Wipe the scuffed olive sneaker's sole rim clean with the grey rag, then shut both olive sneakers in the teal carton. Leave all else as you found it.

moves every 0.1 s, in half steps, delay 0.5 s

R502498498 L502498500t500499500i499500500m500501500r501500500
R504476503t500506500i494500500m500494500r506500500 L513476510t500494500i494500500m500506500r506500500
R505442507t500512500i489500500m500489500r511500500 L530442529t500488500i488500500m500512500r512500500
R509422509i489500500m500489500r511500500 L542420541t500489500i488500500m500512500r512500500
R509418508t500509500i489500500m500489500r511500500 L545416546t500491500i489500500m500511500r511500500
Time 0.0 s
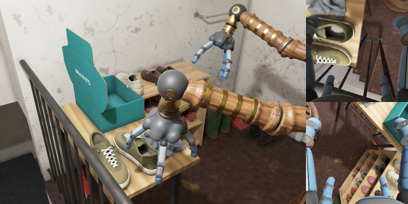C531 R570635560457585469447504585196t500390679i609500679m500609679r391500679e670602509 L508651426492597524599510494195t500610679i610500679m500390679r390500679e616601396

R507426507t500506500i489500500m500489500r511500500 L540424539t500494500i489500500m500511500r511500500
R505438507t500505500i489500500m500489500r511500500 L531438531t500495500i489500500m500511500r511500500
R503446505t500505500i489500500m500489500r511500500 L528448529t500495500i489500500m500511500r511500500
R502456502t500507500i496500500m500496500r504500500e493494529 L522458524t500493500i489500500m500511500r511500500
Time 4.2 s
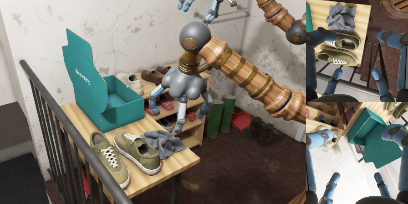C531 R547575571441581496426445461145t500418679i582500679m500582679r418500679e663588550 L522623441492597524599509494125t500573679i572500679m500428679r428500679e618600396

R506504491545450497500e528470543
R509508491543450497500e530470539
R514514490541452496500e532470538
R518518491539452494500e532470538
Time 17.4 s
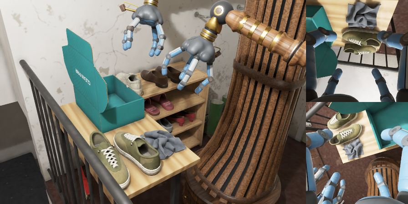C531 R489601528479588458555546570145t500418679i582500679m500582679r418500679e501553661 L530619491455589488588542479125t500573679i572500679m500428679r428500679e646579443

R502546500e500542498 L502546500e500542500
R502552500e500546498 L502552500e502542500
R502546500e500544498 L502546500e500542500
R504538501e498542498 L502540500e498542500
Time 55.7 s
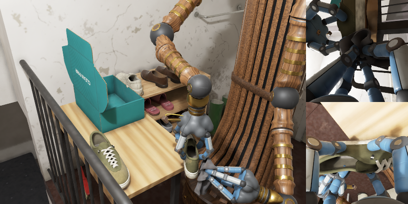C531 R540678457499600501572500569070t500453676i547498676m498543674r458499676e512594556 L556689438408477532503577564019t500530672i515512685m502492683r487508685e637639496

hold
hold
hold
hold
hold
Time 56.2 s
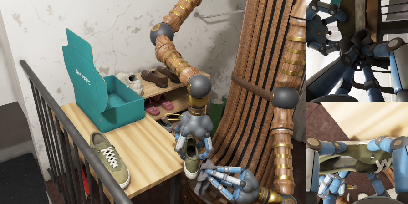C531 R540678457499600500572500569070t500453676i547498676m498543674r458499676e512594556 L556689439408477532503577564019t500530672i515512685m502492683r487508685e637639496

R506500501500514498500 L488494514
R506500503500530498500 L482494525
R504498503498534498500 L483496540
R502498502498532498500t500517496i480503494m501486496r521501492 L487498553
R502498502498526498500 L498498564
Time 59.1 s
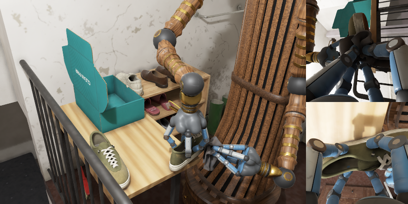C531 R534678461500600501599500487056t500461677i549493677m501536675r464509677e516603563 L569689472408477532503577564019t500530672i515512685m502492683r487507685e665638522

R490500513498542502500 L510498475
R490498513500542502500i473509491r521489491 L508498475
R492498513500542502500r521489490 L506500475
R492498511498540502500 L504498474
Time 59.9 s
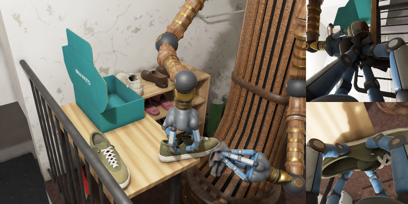C531 R529678466500600501576500435055t500461677i549492677m501535674r464510676e519610569 L575689463408477532503577564019t500530672i515512685m502492683r487507685e661639518

hold
hold
Rm500490496
Ri473513491
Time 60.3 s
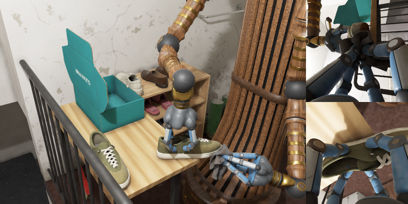C531 R528678468501600500564500423054t500461677i548491677m501535674r464510676e521612571 L576689459408477532503577564019t500530672i515512685m502492683r487507685e658640515

hold
Rr521487490
hold
R500498498498502502500 L501498504
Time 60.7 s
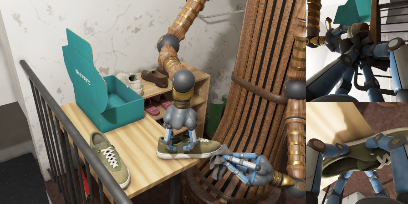C531 R528678468501600501564500423054t500461677i548491677m500535674r464509676e521612571 L576689459408477532503577564019t500530672i515512685m502492683r487507685e658640515

R504498488498490502500 L506498515
R507498479500478502500i473513491 L510498528
R507498479500480502500i474514491m501490496 L512498528
R507498483498490502500r522487490 L511498518
R501498496498510502500 L508496501
R493498507498530502500 L506496487
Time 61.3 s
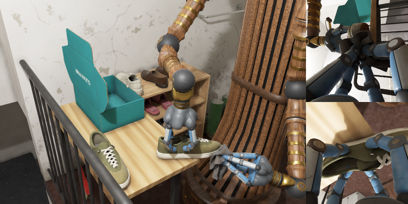C531 R528678467501600500565500424054t500461677i548491677m500535674r464509677e521612571 L576690459408477532503577564019t500530672i515512685m502492683r487507685e658640515

R490498513498538502500e504510515 L502496478
R490498513498540502500 L498496475
R492500513498540502500 L496496475
R494500513498540502500 L494496475
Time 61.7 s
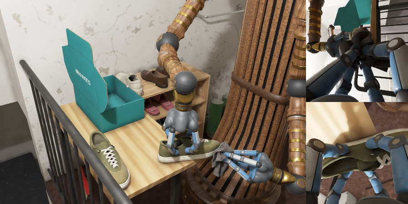C531 R529678463500600501575501434054t500461677i548492677m500535674r463509677e520608567 L578689463408477532503577564019t500530672i515512685m502492683r487507685e662639519

R496498514498540502500 L492496472
R498498514498540502500 L490498472
R500500514500540502500i474514491 L488498474
R502500512500542502500m501490496 L486496475
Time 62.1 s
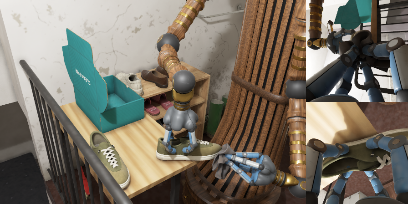C531 R527678466500600501557500418054t500461677i548492677m500535674r463509677e521611570 L579689458408477532503577564019t500530672i515512685m502492683r487507685e658640514

R504498511498542502500i474515491 L486496475
R506498511497542504500i474517491m501491496r523486489 L486498475
R508500511497542504500 L483496477
R509500509498542502500i474519491r522485490 L485496479
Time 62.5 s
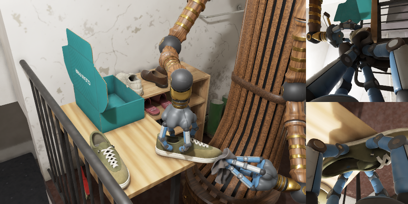C531 R527678469501600501534500406054t500461677i548492677m500535674r463509677e524615573 L577689451408477532503577564019t500530672i515512685m502492683r487507685e652640509

R511500510500542502500e514512504 L485498481
R511498508500540502500i475520491e514510504 L484496483
R508498503498530502500i475521491r523485489e512508502 L489496492
hold
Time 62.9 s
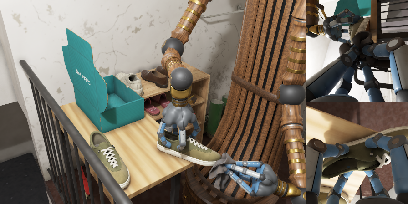C531 R527678471501600501511501401053t500462676i547490677m501534674r463509677e527618574 L575689445408477532503577564019t500530672i515512685m502492683r487507685e647640504

R502500500i476517491
R500498502500504502500i478512491m507489496r525488488
R500498502m509489496r525490488
Ri479510492r526490488
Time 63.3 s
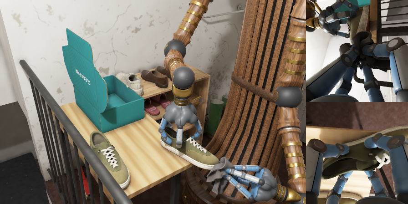C531 R529678473501600501483501401052t500462676i546491677m499534674r462509677e531621576 L572689439408477532503577564019t500530672i515512685m502492683r487507685e641640498

hold
Rt499511495i478509492m509489496r527491487
hold
R511500508500512500500t499511495i478508492m510489496r527492487 L496498489
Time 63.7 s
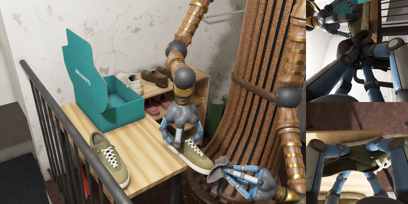C531 R530678473500600500479500402052t500463676i545497677m495535674r461506677e531621577 L571689440408477533503577564019t500530672i515513685m502492683r487507685e641640499

R524500514500526500500 L488498474
R522498514502516500500 L489496478
R507500507502492500500t499510495i478507491m510489495r527493487 L499496496
R495500503502474500500 L506498513
R492498501502466500500t499510495i479506492m512489495r527495487 L507498519
R490498498502466498500t499510495i479505492 L507498521
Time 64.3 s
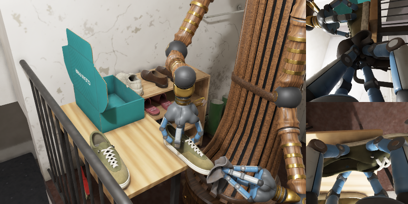C531 R531678474500600499473499404052t500463676i545496677m496535674r461507677e533623578 L571689438408477532503577564019t500530672i515513685m502492683r487507685e638640495

R492500499502470498500t499510496i479503492m513488495r527496487 L505496519
R500500502502488498500t499510496m514488495 L498498510
R509500506500512498500t499510496i480502492r527497487 L490498496
R515500508500526498500t498510495m515488495 L486498488
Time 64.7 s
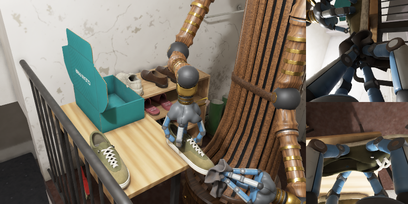C531 R532678474499600499476499403053t500463676i544497677m495536674r461507677e533623578 L570689437408477533503577564019t500530672i515513685m502492683r487507685e638639495

R519500509502532498500t498510495r527497487 L482496485
R521500507502532498500t498510495i479504492 L478496486
R521500505500532498500t498510495e513504496 L476496488
R523500506500532498500t498510496r526496488 L473498490
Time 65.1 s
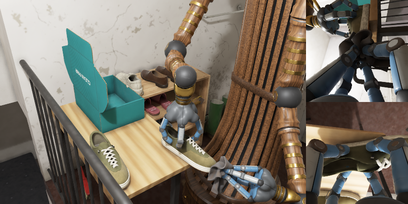C531 R530678474499600499490499401053t500464676i544497677m496536674r461507677e531622578 L571689440408477533504577564019t500530672i515513685m502492683r487507685e640640498

R526500504500534498500t498510496 L472498496
R528500500500534498500t498510496i478507492 L470498499500500500500
R531500499500534498500t498510495i478509492m511490496 L467498505
R531500497500534498500t500511495i477509492m501489496r522490491 L466498513
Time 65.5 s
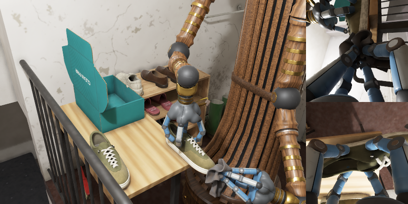C531 R533678475499600500465499406052t500464676i545494677m498535674r462509676e536624579 L568689436408477532503577564019t500530672i515513685m502492683r487507685e636639493

R531502495498534500500 L465498519
R530502493498534500500m504490496 L464498523
R528500490498534498500r525492490 L467498529
R524500492498534498500i483507493r526494489 L471498530
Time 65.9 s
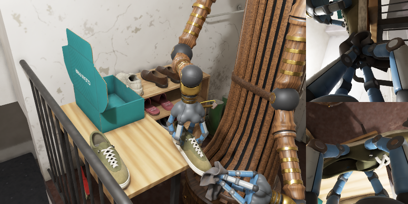C531 R536677476499600500444500417052t500463676i545491677m499535674r462510676e539626579 L564689433408477532503577564019t500530672i514512685m502491683r487507685e634638491

R523500494498534498500i484505493m512490496r527496489 L477498533
R523500494498534498500i485503493 L480498535
R521498493498532498500i485502493r527497488 L483498540
R517498495498522498500 L487498532
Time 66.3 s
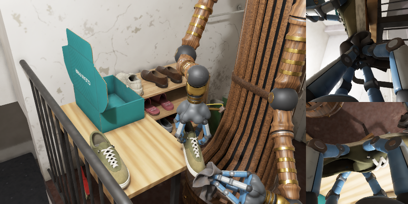C531 R542678476499600501423500437050t500463676i539493676m491533673r459506677e544628578 L558689434408477532503577564019t500530672i515512685m502491683r487507685e633638492

Ri486501494m514490496r528498488
hold
Ri485506494m511490496r527494489 L494496515
hold
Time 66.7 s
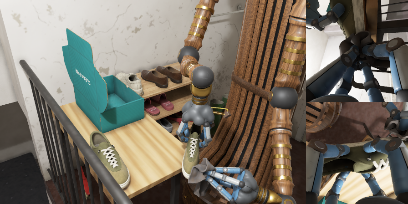C531 R546678475499600501408499461050t500464676i538495676m489533673r458505678e548628576 L554689439408478532503577564019t500530672i515512685m502491683r487507685e637640497

hold
hold
hold
Ri487503494m514490496r528496488
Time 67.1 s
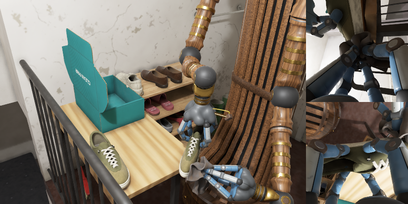C531 R547678475499600502405499468050t500464676i537494675m488534673r458506678e548628576 L553690441408478531503577564019t500530672i514512685m502491683r487507685e638640498

hold
hold
hold
hold
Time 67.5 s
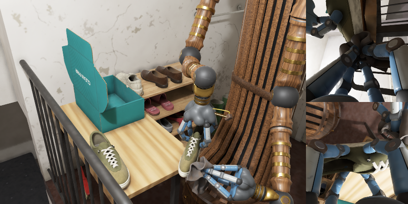C531 R547678475499600502405500468050t500464676i537496675m487534673r457505678e548628576 L553690441408478531503577564019t500530672i514512685m502491683r487507685e638640498

Ri487501495r528497489
R507498497496504497500 L499494516
R511498494496518497500 L505492529
R513498494498526498500i486501494m514489496r528497489e499496492 L511494546
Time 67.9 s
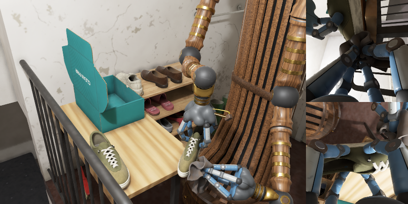C531 R547678474499600501405499468050t500465676i536496675m487534673r457505678e548628576 L553690442408478532503577564019t500530672i515512685m502491683r487507685e638640498

R511498492498524498500 L514494563
R509498495498516498500 L516496565
R507498497496510497500t500513495i481506492m510485495r530493488 L518498566
R504500499496506497500 L520500564e560496532
R504498499498504498500 L522498564
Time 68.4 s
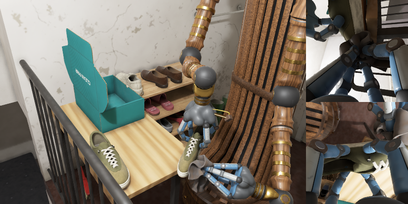C531 R548678474499600501403499476050t500465676i537495675m488534673r457506678e549629576 L554689443408478531503577564019t500530672i515512685m502491683r487507685e640640501

Rt500514494i480507492m509484494r531491488 L518498552
L508498528
R502498498497500495500
hold
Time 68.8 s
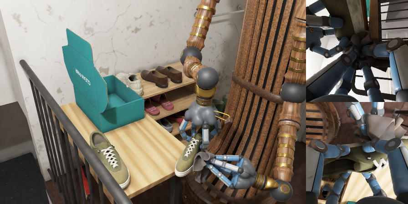C531 R549678473498600501400499491050t500465676i538493676m491535674r459508677e550628575 L559688457408478532503577564019t500530672i515512685m502491683r487507685e657640512

hold
R504500499t500514494i479507491m508483493r531491487
hold
hold
